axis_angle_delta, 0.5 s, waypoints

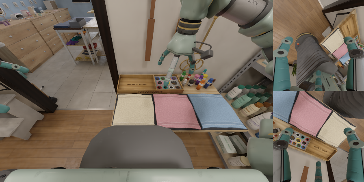R 425 -153 300, 0 0 -100, 0 100 0, 142, tips 0 -82 147, 71 41 147, -71 41 147. L 269 382 344, 20 -29 -93, 95 -18 26, 142, tips 0 82 147, 71 -41 147, -71 -41 147. Base. Head 0 49. Camera 102 2 540, 66 0 -75, 0 -100 0

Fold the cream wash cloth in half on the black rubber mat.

right position: 0.0 0.0 0.0
left position: 3.2 -3.8 -7.2; rotation: -0.65 0.61 0.45 14.6
base: 0.0 0.0 0.0
